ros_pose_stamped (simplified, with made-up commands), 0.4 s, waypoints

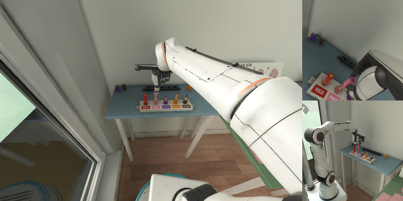R 537 205 135, 4 1 -100, 98 17 4, 8, tips 21 45 176, 22 86 178, 10 64 90, -15 61 80, -31 59 72. Base. Camera 23 168 515, 73 10 -67, 13 -99 0
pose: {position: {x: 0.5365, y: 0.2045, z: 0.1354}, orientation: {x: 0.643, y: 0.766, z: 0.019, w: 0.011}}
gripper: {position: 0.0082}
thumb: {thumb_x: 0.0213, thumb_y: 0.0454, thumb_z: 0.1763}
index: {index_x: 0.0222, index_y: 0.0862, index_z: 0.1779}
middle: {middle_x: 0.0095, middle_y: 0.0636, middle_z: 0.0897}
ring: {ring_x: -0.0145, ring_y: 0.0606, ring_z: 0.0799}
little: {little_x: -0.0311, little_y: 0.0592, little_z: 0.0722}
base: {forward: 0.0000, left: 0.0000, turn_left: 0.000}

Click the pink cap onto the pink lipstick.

pose: {position: {x: 0.5360, y: 0.2039, z: 0.1115}, orientation: {x: 0.643, y: 0.766, z: 0.021, w: 0.014}}
gripper: {position: 0.0000}
thumb: {thumb_x: 0.0243, thumb_y: 0.0704, thumb_z: 0.1683}
index: {index_x: 0.0262, index_y: 0.0622, index_z: 0.1689}
middle: {middle_x: 0.0095, middle_y: 0.0642, middle_z: 0.0889}
ring: {ring_x: -0.0149, ring_y: 0.0610, ring_z: 0.0798}
little: {little_x: -0.0305, little_y: 0.0591, little_z: 0.0720}
